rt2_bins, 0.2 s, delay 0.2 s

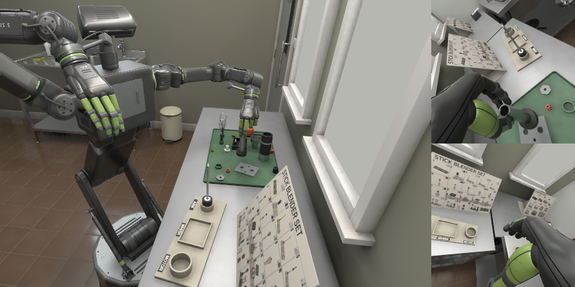R 392 -243 442, 0 0 -100, 100 0 0, 96, tips 15 -12 123, 21 106 124, 4 106 125, -13 107 122, -28 104 102. L 451 320 215, 1 1 -100, -47 88 0, 17, tips 15 -29 124, 24 -60 126, 6 -61 125, -10 -42 56, -22 -42 51. Base. Camera 953 -516 721, -53 68 -51, 78 63 3

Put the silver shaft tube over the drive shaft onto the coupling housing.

0 128 128 128 128 128 128 0 128 128 128 128 128 128 128 128 128 128 128 128 128 128 128 136 96 147 128 128 128 250 128 128 128 128 128 128 128 128 128 128 128 128 128 128 128 128 128 128
